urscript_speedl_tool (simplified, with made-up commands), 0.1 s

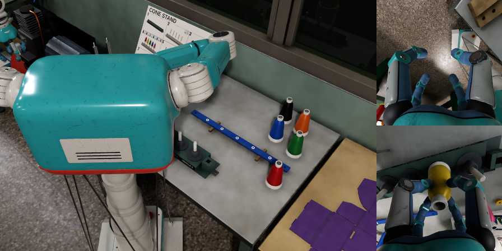R -159 992 1036, 0 100 0, 20 0 98, 35, tips 0 -24 122, 25 0 122, 0 24 123, -24 0 123. L -665 791 1133, 0 100 1, 74 0 67, 58, tips 0 35 123, 35 0 123, 0 -36 123, -36 0 123. Base. Camera 1116, -1 72 69, 100 1 0

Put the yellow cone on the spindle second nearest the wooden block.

right: speedl(in_tool([0.000, 0.000, 0.000, 0.00, 0.00, 0.00]), a=5)
right: rq_move(178)
right: set_thumb([0.000, -0.018, 0.002])
right: set_index([0.018, 0.000, 0.002])
right: set_middle([0.000, 0.019, 0.002])
right: set_ring([-0.019, 0.000, 0.002])
left: speedl(in_tool([0.000, 0.000, 0.000, 0.00, 0.00, 0.00]), a=5)
left: rq_move(138)
left: set_thumb([0.000, 0.000, 0.000])
left: set_index([0.000, 0.000, 0.000])
left: set_middle([0.000, 0.000, 0.000])
left: set_ring([0.000, 0.000, 0.000])
set_base([0.000, 0.000, 0.00])
